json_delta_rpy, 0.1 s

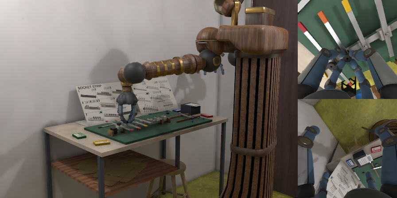R 450 -678 318, 0 0 -100, 0 100 0, 195, tips 0 -110 179, 109 0 179, 0 109 179, -109 0 179. L 580 322 90, 0 0 -100, -5 -100 0, 22, tips 0 21 179, 21 -1 178, -1 -21 179, -21 1 178. Base. Camera -612 1918 573, 53 -83 -17, -84 -54 0

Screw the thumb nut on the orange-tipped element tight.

{"left": {"position": {"x": 0.4, "y": -0.4, "z": 0.0}, "rotation": {"roll": 0.1, "pitch": -0.1, "yaw": -10.7}, "grip": 0.03}}
